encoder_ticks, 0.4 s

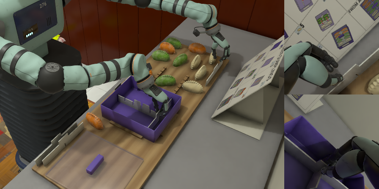R joints 83 12 -78 64 62 -85 108, 597 61 69, 6 -2 -100, 100 -8 6, 4, tips 12 29 105, 18 44 106, 3 48 106. L joints 60 55 -38 48 86 -62 15, 668 452 101, 0 0 -100, -100 1 0, 15, tips 13 -26 104, 18 -53 106, 3 -53 105. Torso joints 245. Base. Camera 928 -603 842, -38 62 -68, 85 53 1
2995,2188,1164,2776,2751,1079,3274,4,12,29,105,18,44,106,3,48,106,2730,2674,1621,2592,3028,1347,2216,15,13,-26,104,18,-53,106,3,-53,105,245,0,0,2048

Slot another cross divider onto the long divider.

2994,2188,1163,2777,2750,1079,3274,16,13,25,104,18,53,105,3,53,106,2730,2674,1621,2592,3028,1347,2216,14,13,-26,104,18,-53,105,3,-53,105,245,0,0,2048
